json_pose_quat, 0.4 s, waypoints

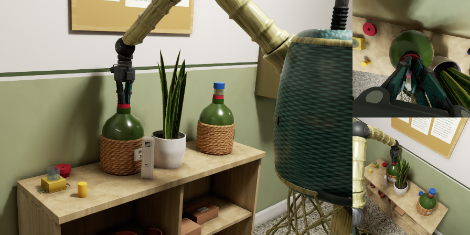R 763 -472 327, 0 0 -100, -79 -62 0, 12. Camera 489 1202 667, 2 -97 -24, -100 -3 5
{"arm": {"position": [0.763, -0.472, 0.327], "rotation": [0.000, -0.899, 0.439, -0.001], "gripper": 0.012}}

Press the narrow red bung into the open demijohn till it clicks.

{"arm": {"position": [0.767, -0.475, 0.322], "gripper": 0.013}}
